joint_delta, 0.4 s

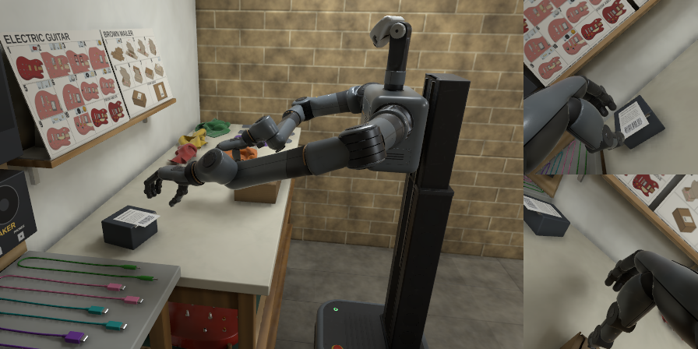R joints 67 38 -77 105 18 -70 86, 623 47 966, 30 5 -95, 94 15 30, 72, tips 16 -16 120, 26 72 124, 6 73 125, -15 70 120. L joints 54 88 -72 95 48 -6 48, 701 396 1006, 44 -11 -89, -86 21 -46, 38, tips 17 -19 124, 26 -74 125, 6 -74 125, -15 -75 121. Torso joints 645. Base. Camera 292 1338 1465, 13 -92 -37, -99 -15 2

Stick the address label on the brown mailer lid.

R499501500502499499501499t500500500i500500501r500500500 L370346631363383535495500t500500500i500501500m500500500r500500500 B500500500
